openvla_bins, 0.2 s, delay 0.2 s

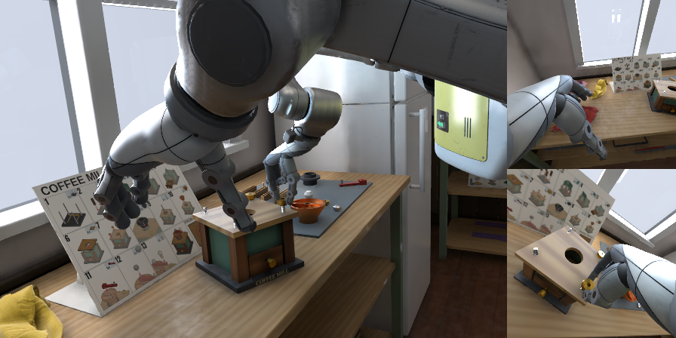R 68 65 1031, 8 97 23, -65 -12 75, 10, tips 15 32 134, 17 67 135, 7 48 68, -11 46 60. L -64 37 445, 15 71 68, 95 9 -31, 104, tips 9 10 133, 25 -112 135, 6 -113 135, -11 -113 131. Base. Camera 473, -8 -97 -23

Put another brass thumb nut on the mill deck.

128 131 129 128 128 128 0 128 128 128 128 128 128 128 128 128 128 128 128 128 128 128 128 128 128 255 128 128 128 128 128 128 128 128 128 128 128 128 128 128 128
